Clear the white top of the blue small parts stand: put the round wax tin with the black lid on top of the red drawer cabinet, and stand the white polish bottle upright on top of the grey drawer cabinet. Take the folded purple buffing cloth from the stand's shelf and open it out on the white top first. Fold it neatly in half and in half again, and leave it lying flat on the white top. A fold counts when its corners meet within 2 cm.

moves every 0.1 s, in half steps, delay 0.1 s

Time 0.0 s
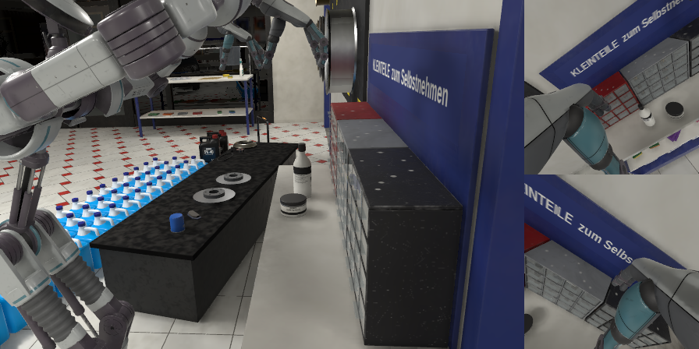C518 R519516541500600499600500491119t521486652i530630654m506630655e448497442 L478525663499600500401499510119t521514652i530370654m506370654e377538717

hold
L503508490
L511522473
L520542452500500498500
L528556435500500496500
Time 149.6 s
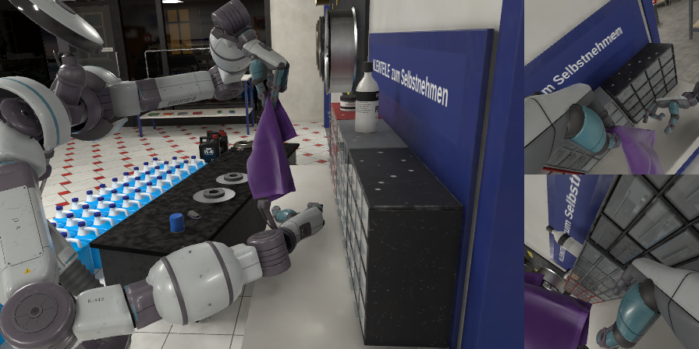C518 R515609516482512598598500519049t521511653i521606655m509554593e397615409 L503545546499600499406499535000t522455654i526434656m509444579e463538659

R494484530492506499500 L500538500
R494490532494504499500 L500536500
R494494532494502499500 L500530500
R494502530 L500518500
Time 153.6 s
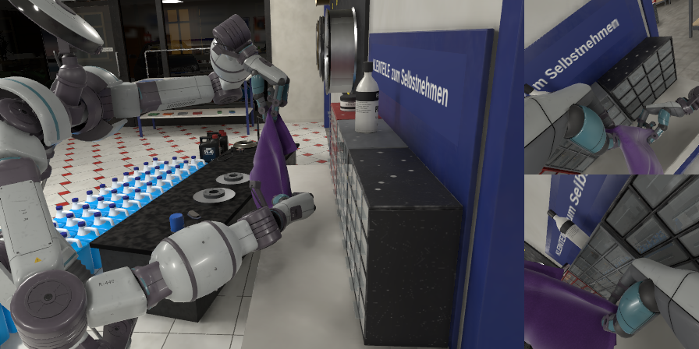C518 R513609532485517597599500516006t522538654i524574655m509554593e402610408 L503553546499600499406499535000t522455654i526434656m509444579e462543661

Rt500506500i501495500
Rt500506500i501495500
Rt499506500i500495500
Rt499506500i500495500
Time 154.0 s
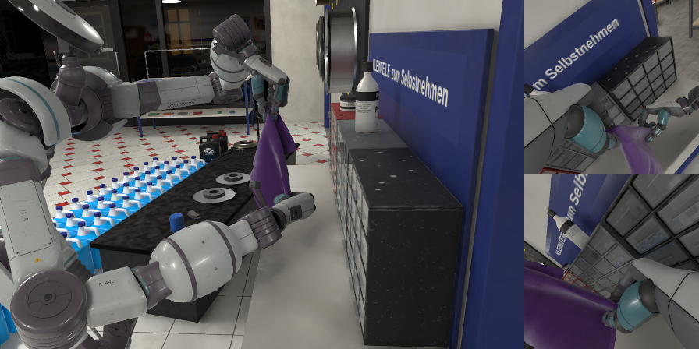C518 R513609532485517597599500516000t522544654i525570655m509554593e402610408 L503553546499600499406499535000t522455654i526434656m509444579e462543661

Rt499506500i500494500
Rt500507499i501493499
Rt500509499i501492498
Rt501511497i502491497m500500499
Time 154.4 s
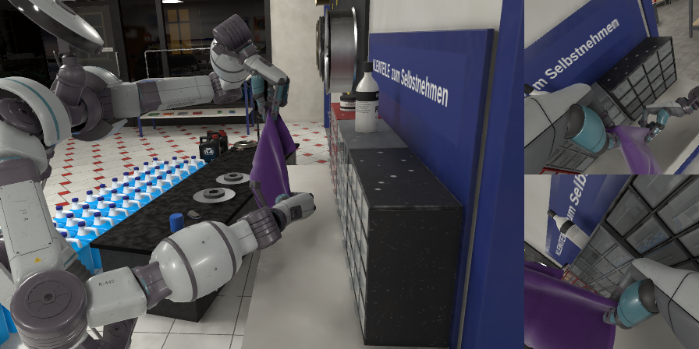C518 R513609532485517597599500516000t521545655i524568656m509554593e402610408 L503553546499600499406499535000t522455654i526434656m509444579e462543661

Rt502519494i503483494m500500496
Rt502526490i504475490
Rt502527490i504473489m500499496
Ri503473489m500500496
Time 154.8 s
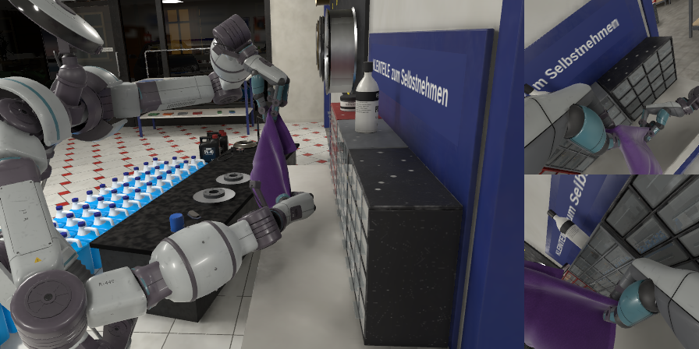C518 R513609532485517597599500516000t523547654i529568656m509554589e402610408 L503553546499600499406499535000t522455654i526434656m509444579e462543661

Rm500500496
Rm500500496
Rm500500496
Rm500500496
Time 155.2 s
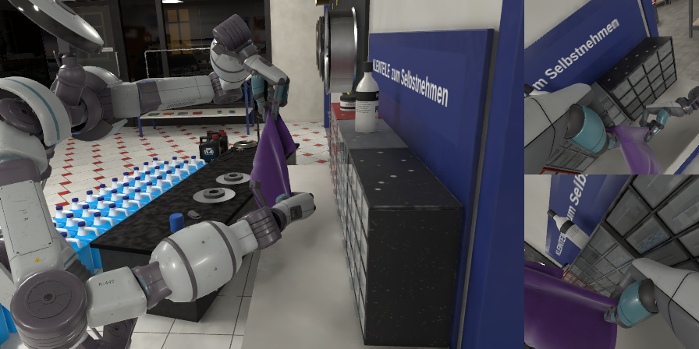C518 R513609532485517597599500516000t520547654i525568656m509554584e402610408 L503553546499600499406500535000t522455654i526434656m509444579e462543661

Rm500500496
Rm500500497
Rm500501497
hold
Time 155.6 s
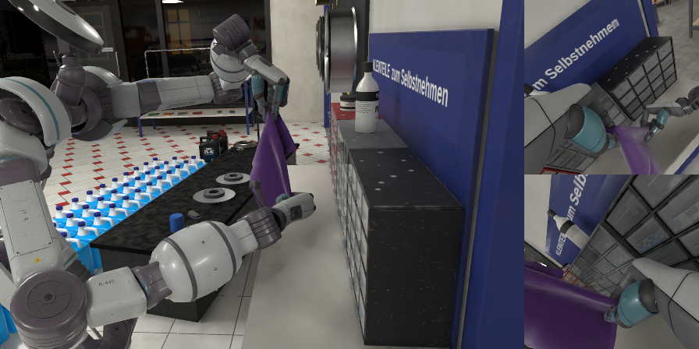C518 R513609532485517597599500516000t520547654i525568656m509555580e402610408 L503553546499600499406499535000t522455654i526434656m509444579e462543661

Rm500502498
hold
hold
R491496489494502499500 L491508505498500500500
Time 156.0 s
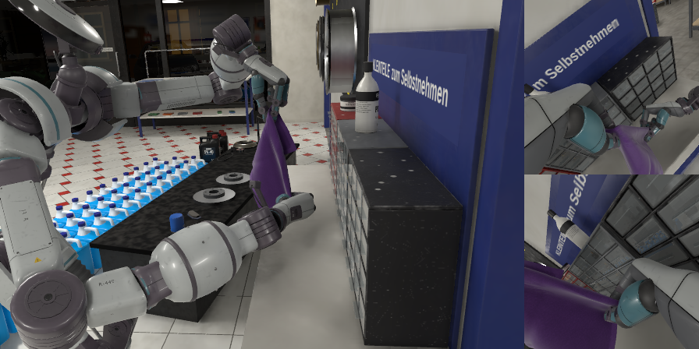C518 R513609532485517597599500516000t520547654i525568656m509556578e402610408 L503553546499600499406499535000t522455654i526434656m509444579e462543661

R481492476486502498500 L481518510494498501500
R469484456476502497500 L468532512487496505500
R458480447468502496500 L460542513483494506500
R453480438464502496500 L460554511483494506500
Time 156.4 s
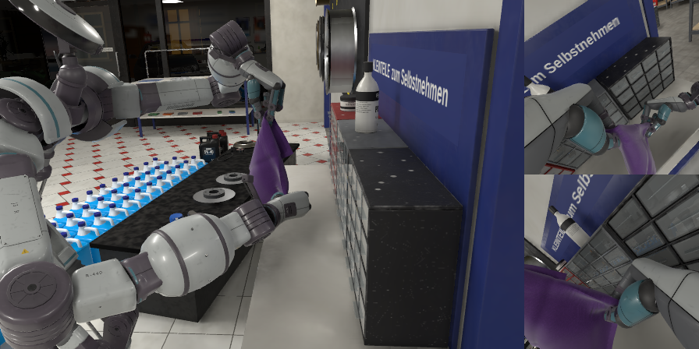C518 R507607524487531594599501514000t520547654i525568656m509556578e399597397 L498559547497600492406500533000t522455654i526434656m509444579e458548666

R451482438462502496500 L465560508483494504500
R453484438460502497500e462406445 L470564500485496504500e470542535
R453484438460502497500 L472566497487496505500e472538529
R453488440462502497500 L475566493487496505500e475540523
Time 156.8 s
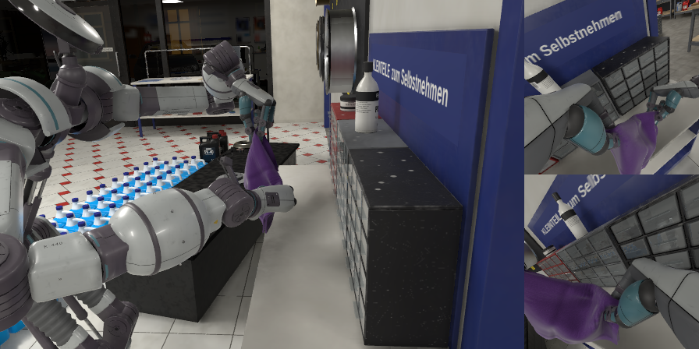C518 R498605511490555583599501511000t520547654i525568656m509556578e391578386 L491571547495598482404500530000t522455654i526434656m509444579e452557673

R451494442462502497500 L477570489489496505500e480544518
R452496444462502496500 L480568485490498503500
R452496444460502495500 L482566484492498503500
R452500446460502497500 L482566484492498503500
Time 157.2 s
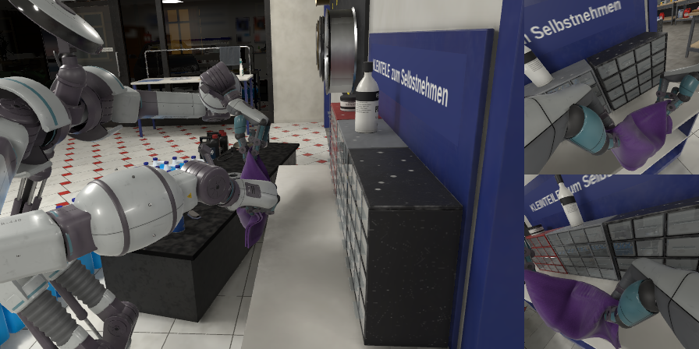C518 R488605499494575566600500508000t520547654i525568656m509556578e382568380 L486584545493596475404500527000t522455654i526434656m509444579e448566676

R452502448462502497500 L484566482492496503500
R454506450462502497500 L484566482492496501500
R455508452464502498500 L484562482492498501500e486538500
R464506462470502498500 L488550484494498501500e490526503
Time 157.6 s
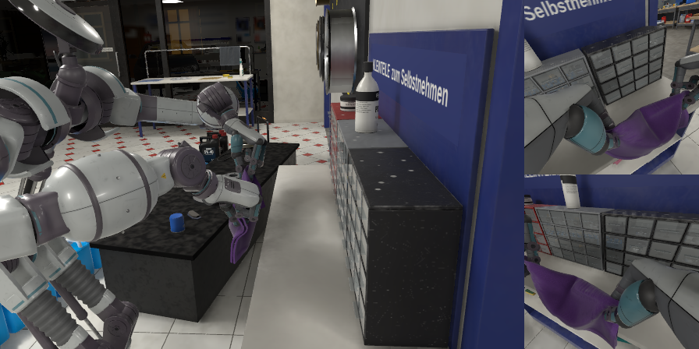C518 R479607487498590544600500506000t520547654i525568656m509556578e374562377 L483597541492595469403500525000t522455654i526434656m509444579e446574676

R473504471478502499500 L491538489494498501500
R486502484486500500500 L495522493
L498510498
R500502500
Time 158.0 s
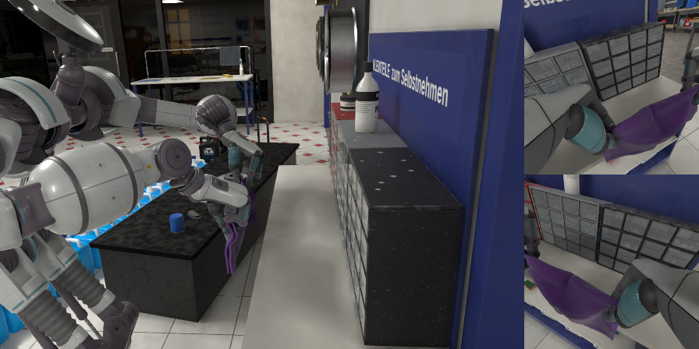C518 R475607483499594534600500505000t520547654i525568656m509556578e371560376 L482603539492594467403500525000t522455654i526434656m509444579e444577676

hold
L500500500
hold
hold
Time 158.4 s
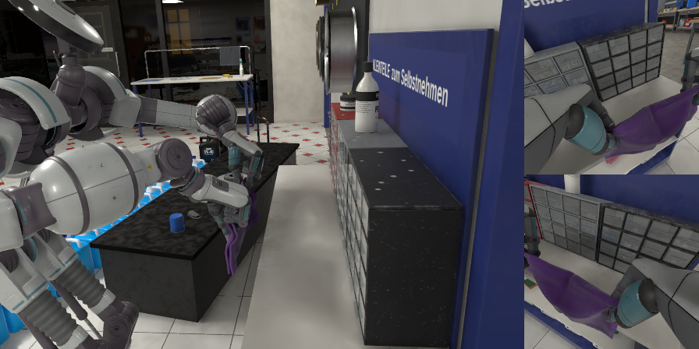C518 R475607483498594534600500505000t520547654i525568656m509556578e372560376 L482603539492594467403500525000t522455654i526434656m509444579e444577676

hold
hold
hold
hold
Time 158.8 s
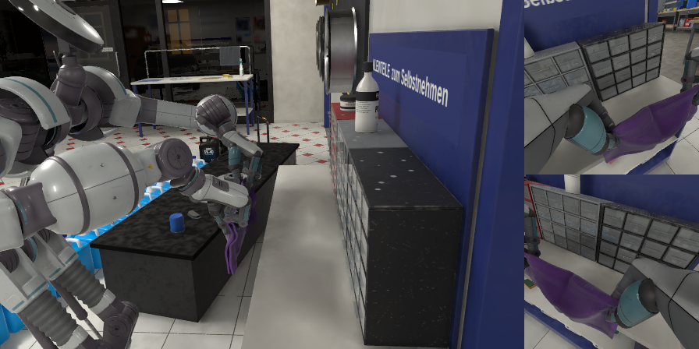C518 R476607483498594534600500505000t520547654i525568656m509556578e372560376 L482603539492594467403500525000t522455654i526434656m509444579e444577676

hold
hold
hold
R488512497500502500500 L489512505500498500500
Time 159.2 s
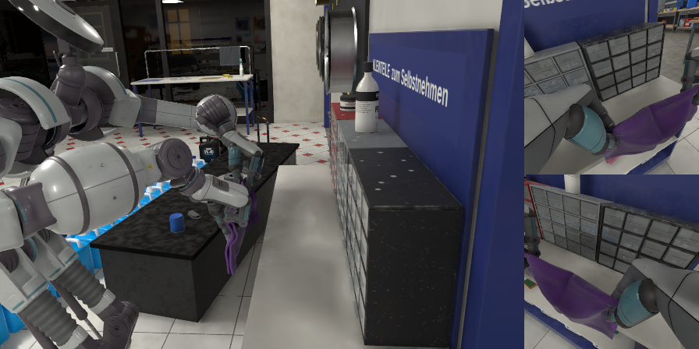C518 R476607483498594534600500505000t520547654i525568656m509556578e372560376 L482603539492594467403500525000t522455654i526434656m509444579e444577676

R480526496500504502500 L479526508
R482546496 L481548508500498502500
R492558497 L491564505
R502570498 L506576501
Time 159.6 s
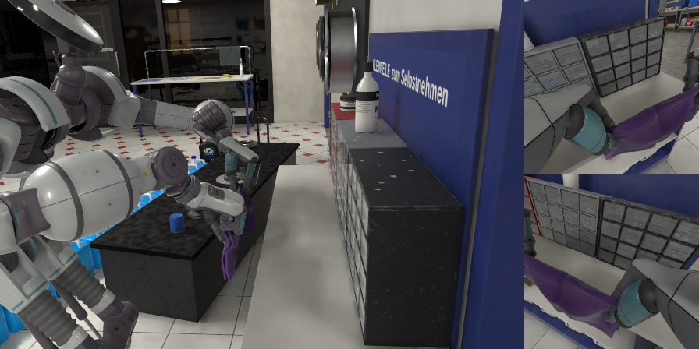C518 R473617482498594534600501504000t520547654i525568656m509556578e369561376 L479613540491594467403499523000t522455654i526434656m509444579e441582678

R512570497e509518505 L516576498e484530500
R529564497500500502500 L533566496502500502500e497520494
R543554495500498504500 L551556496502500504500e503514488
R559542495501498506500 L567542494500502504500e510510483
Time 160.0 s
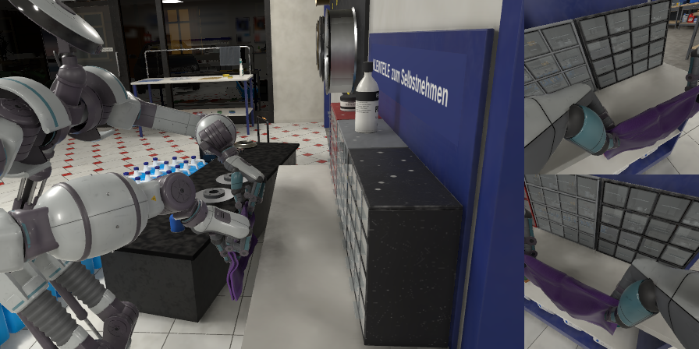C518 R477628482496594534600502504000t520547654i525568656m509556578e373566378 L484625540490594467403497523000t522455654i526434656m509444579e440587677

R569530492501498506500 L577532493499502506500e517504480
R573522493501498506500 L579526493499502506500e521502478
R573516493499498506500 L580522491499502506500e525500473
R571516492499498506500 L577522495501502506500
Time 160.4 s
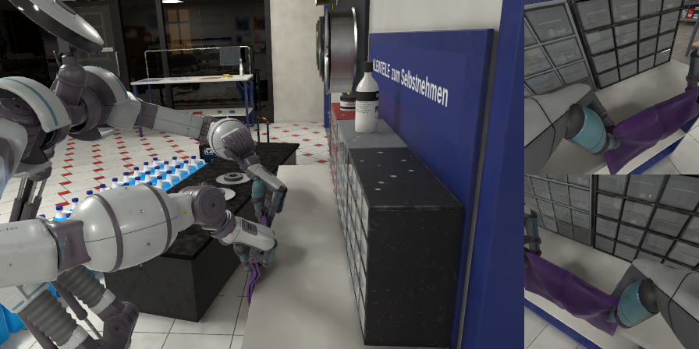C518 R491633480491593535600507506000t520547654i525568656m509556578e384571381 L500631538485593467403493525000t522455654i526434656m509444579e444587672

R571516492501498506500 L577520493501502506500
R571514492501498508500 L575520493501502506500
R569514492501498508500 L573522493499502506500
R567514492499498508500e557510529 L573520495499504508500
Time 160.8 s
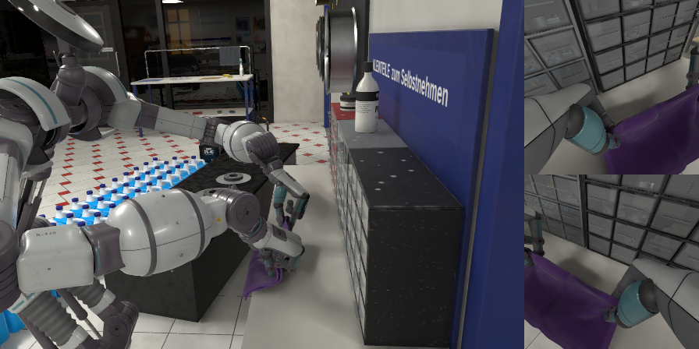C518 R505636479485592536599513508000t520547654i525568656m509556578e395575387 L515635537479593468405488527000t522455654i526434656m509444579e449588665

R565514492499498506500e553508528 L569520494501504508500
R559510495499498506500 L563516493501502506500
R547510495501498506500 L551516494501500506500
R529504497 L530508498
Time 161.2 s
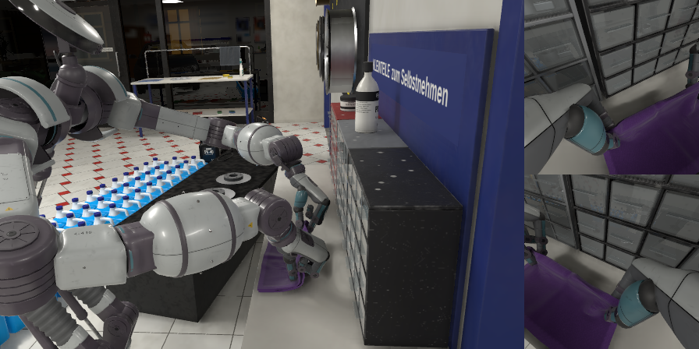C518 R518639477479591536598519510000t520547654i525568656m509556578e405577393 L528639535472591470406481529000t522455654i526434656m509444579e454588657

L512502499500500500500
hold
L496498500
hold
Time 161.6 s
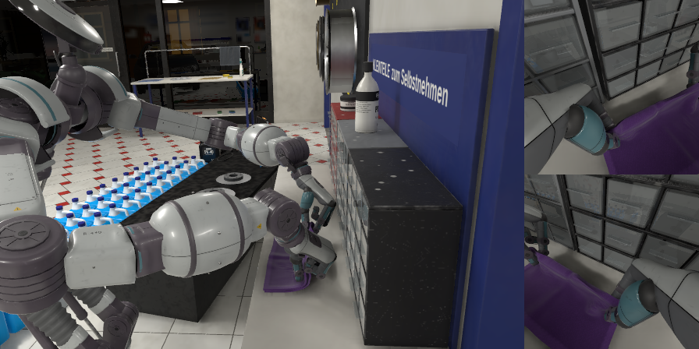C518 R518639478479591536598519510000t520547654i525568656m509556578e406577393 L529639535473591469406482529000t522455654i526434656m509444579e455588656

hold
Rt504525491
Rt503516494i503483494m500499503 Lt501482494i501515494m500501502
R500498500t502494499i499507500m500499507 Lt500505498i497489500m500502508
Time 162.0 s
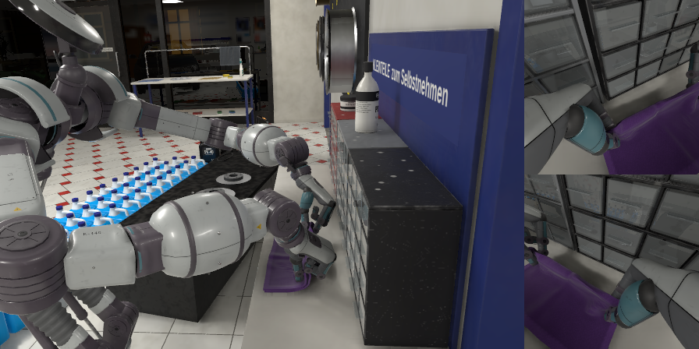C518 R518639478479591536598519510000t520547654i525568656m509556580e406577393 L529639535473591469406482529000t521455654i525433656m509445580e455588656

Rt501474499i497519499m500497510 Lt500524499i496472499m500501509
Rt501471499i496529499m500500508 Lt500529500i497472500m500500507
Rt500474499i496528498m500500508 Lt500525500i498474499m500500503
Rt500489499i499515499 Lt500510499i499489499m500500503
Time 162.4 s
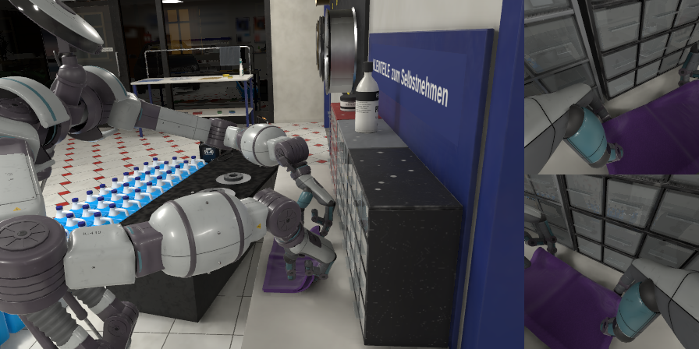C518 R518639478479591536598519510037t521518653i521597654m509554591e406577393 L529639535473591469406482529037t521482653i522403655m509446588e455588656

Rt500497500 Li500496499m500500505
hold
Li500501500
Rt500501500
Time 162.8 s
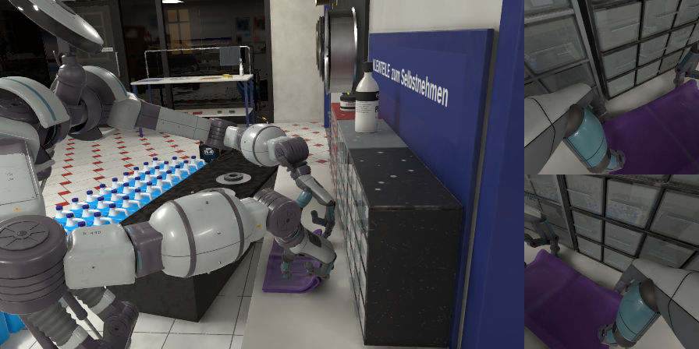C518 R518639478479591536598519510038t521518653i522599654m509555592e406577393 L529639535473591469406482529038t522483653i522402654m509445593e455588656

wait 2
L500498500
R500498500 L500496500
R500480498498498496500 L500480502500502496500e503484506
R500460498495496491500 L500462502503504490500
R500440498493494489500 L498444504506510485500
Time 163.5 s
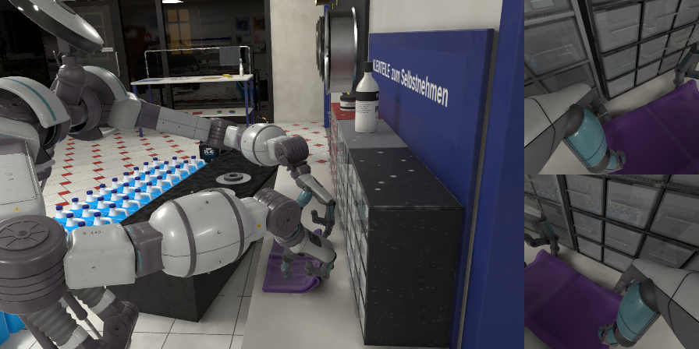C518 R519637477480592535598517511038t521518653i522599654m509555593e406576392 L529637535474592470406483530038t522483653i522402654m509445593e455585657

R500436500491490489500 L492442503506514483500
R502442498491484487500 L490450501506520483500
R502456502492476485500e501478494 L488466499506528485500
R502474504492468485500 L484482496506534485500
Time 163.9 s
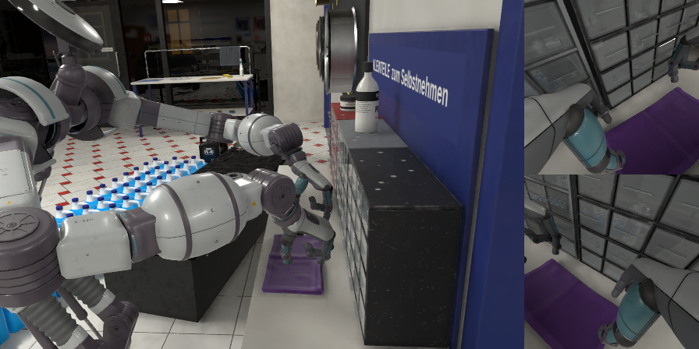C518 R519624477487595527598508521038t521518653i522599654m509555593e405572391 L527626536483596477409494542038t522483653i522402654m509445593e455581660

R501484506493464487500 L482488496504536486500
R501494508493464487500 L480492496504536486500e499486510
R501496508493464487500 L482496496506536487500
R501500508493462489500 L480498496506536487500
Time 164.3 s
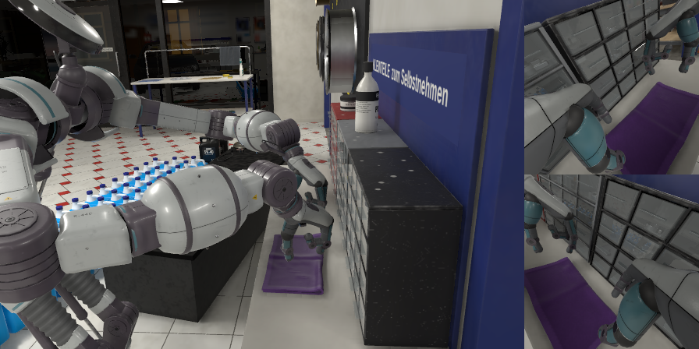C518 R519622478490597520591501541038t521518653i522599654m509555593e406571391 L524624536488598483421500561038t522483653i522402654m509445593e455578662

R499500508495462489500 L480498496505536489500
R501500506495464489500 L480496496503534488500
R499500508493464489500 L480496496503536488500
R499500508493464489500 L478498495506536487500
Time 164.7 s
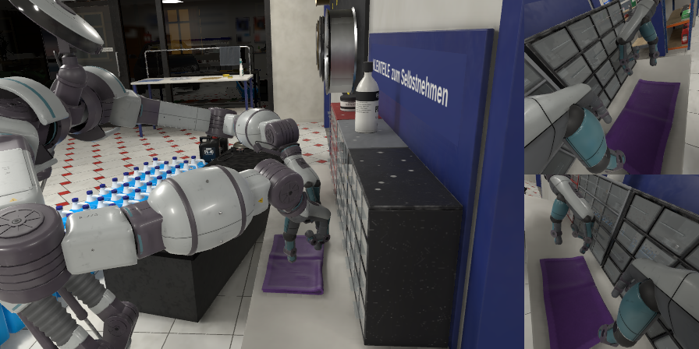C518 R520622479493599514577496563038t521518653i522599654m509555593e409573393 L520624535494599489438504578038t522483653i522402654m509445593e455578663

R499500508493464487500e513500508 L480496498506536487500
R499500506493464489500 L480496496506536487500
R499498508493462489500 L480496498505536489500e504488500
R499498508493462489500 L480498496505536489500
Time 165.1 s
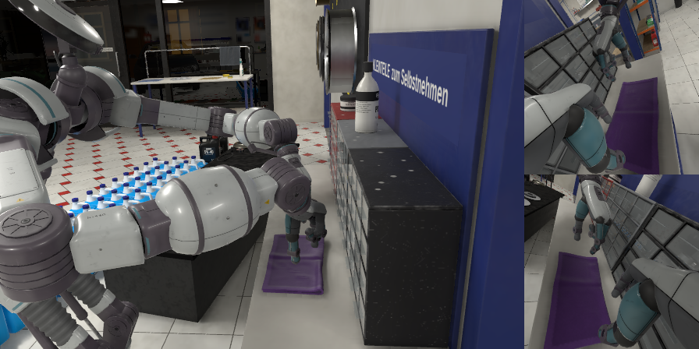C518 R519622480499600508558494581038t521518653i522599654m509555593e411573395 L517623534501600494461506592038t522483653i522402654m509445593e455576663

R499500506493464489500 L480498498505534489500
R499500506495464489500 L478498497505536489500
R499500506495464489500 L480498498506536487500
R499500508493464489500 L480498496503534488500
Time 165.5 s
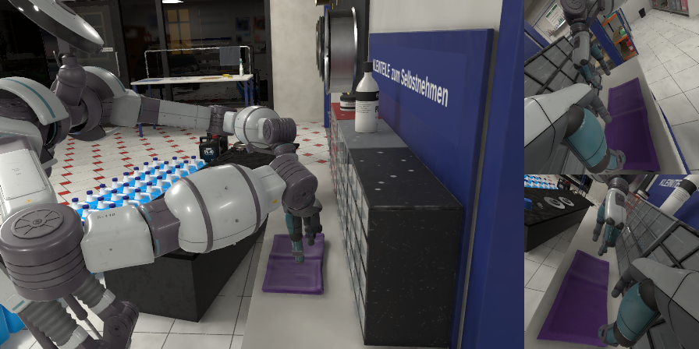C518 R520622481506600505535494594038t521518653i522599654m509555593e414575397 L513622534509600496485505599038t522483653i522402654m509445593e456576662

R499500508493466489500 L482498496503532488500
R499500506495472491500 L484498498505528491500
R500504502497478494500e511496507 L488500499505522493500
R500504502 L492502499502512496500
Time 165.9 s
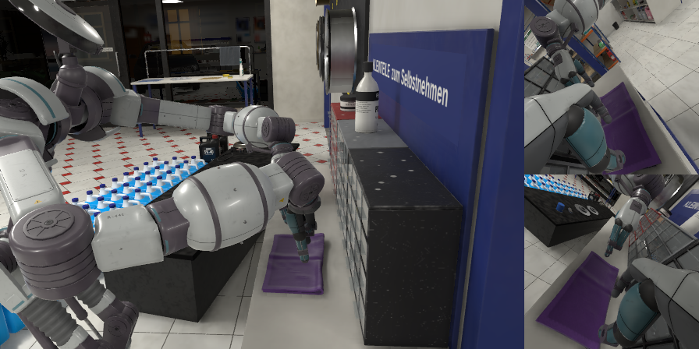C518 R520622483512599503513495599038t521518653i522599654m509555593e417575399 L510622534517599496507502600038t522483653i522402654m509445593e456576661

R500500500498496500500
hold
hold
hold
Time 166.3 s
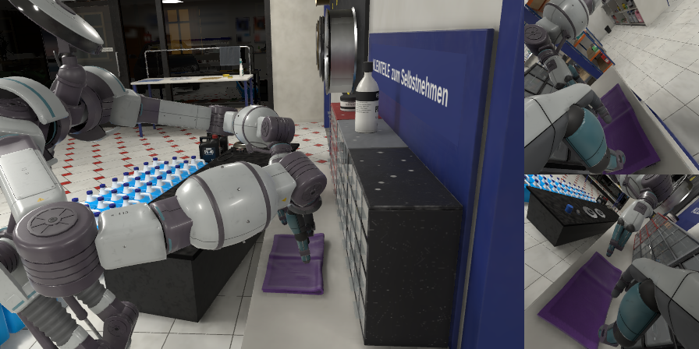C518 R520622483513599502509496599038t521518653i522599654m509555593e417575399 L509622534517598496510502599038t522483653i522402654m509445593e456576661

R506508517 L494506481
R514514538500502500500 L489514460500502500500e515504474
R521524559500504500500 L481526439500504500500e521510458
R526526566498506500500 L480528429500504498500e524514450
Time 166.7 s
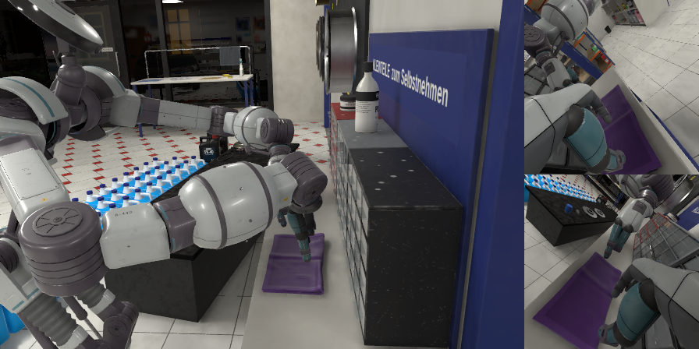C518 R521624487512599502510496599038t521518653i522599654m509555593e421576403 L508624529517598496511502599038t522483653i522402654m509445593e459576657

R526530570 L477534425500504498500e523520446
R522532567500504500500 L478534431500504498500
R516538554 L483538444
R511546542500502498500 L487546456498502500500
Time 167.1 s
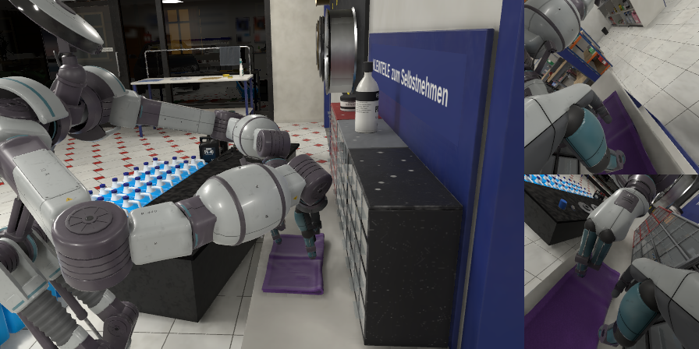C518 R526630501512599501513497599038t521518653i522599654m509555593e428580411 L503631514518598496514501599038t522483653i522402654m509445593e463581646

R507544527 L493546471498502500500
R504536519 L498538482
R501522508 L499522492
hold
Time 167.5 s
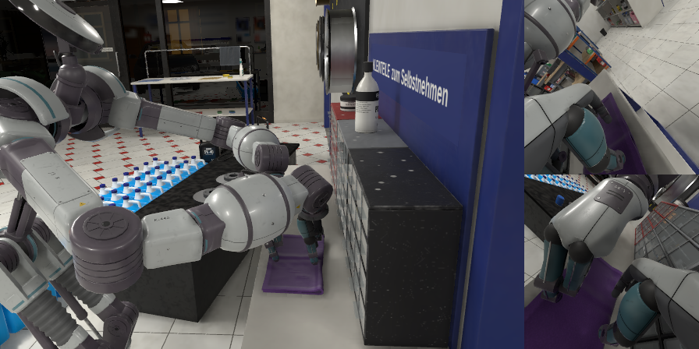C518 R527638506513599501514497599038t521518653i522599654m509555593e430584414 L502639509518598496515502599038t522483653i522402654m509445593e463585643

hold
L500500500
hold
R500504500 L500506500
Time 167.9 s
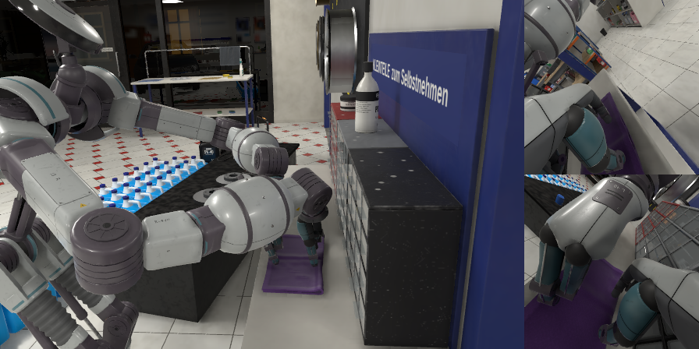C518 R527639506513599501514497599038t521518653i522599654m509555593e429584414 L502639509518598495515502599038t522483653i522402654m509445593e463585643

R500510500 L500510500
R500516500 L500516500
R500518500 L500516500
R500514500 L500516500
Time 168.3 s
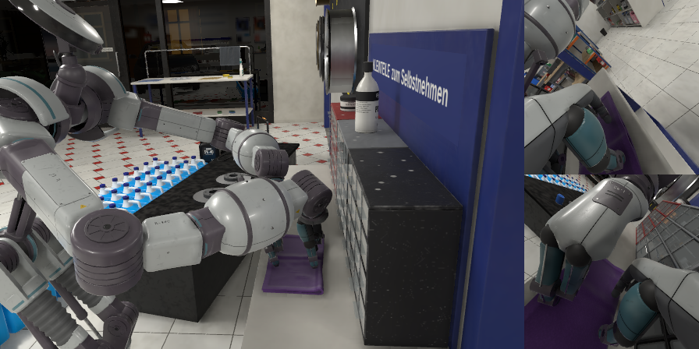C518 R527641506513599501514497599038t521518653i522599654m509555593e429585414 L502642509518598495515502599038t522483653i522402654m509445593e462587643

R500510500 L500512500
R500506500 Lt500500501
hold
hold
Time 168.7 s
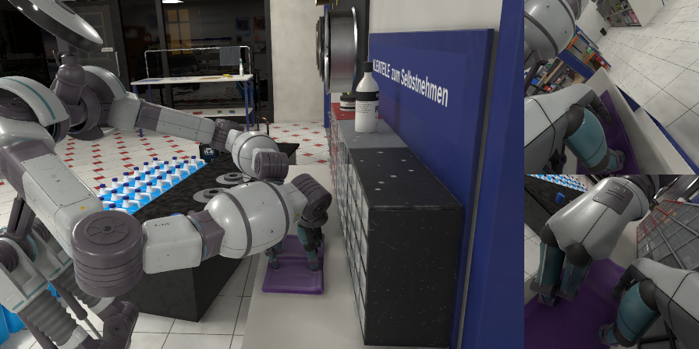C518 R527642506513599501514497599038t521518653i522599654m509555593e429586414 L502643509519598495515502599038t521482653i521402654m509445593e462587642

hold
R500506500500500502500i499499501 L500508500502500500500
R500506500498500502500t501500501
L500506500502500500500
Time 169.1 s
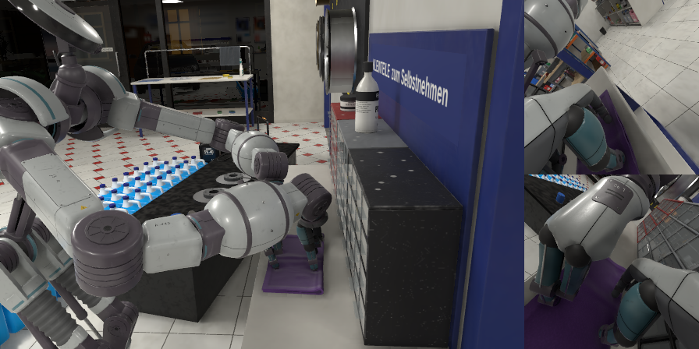C518 R527642506513599500514498599038t520518653i521598655m509555593e430585415 L502643508519598496515501599038t521482653i521402654m509445593e462587642

R502506500498500500500t502499501
hold
Ri500500499 Lt501500500i500500501
Rt501499500
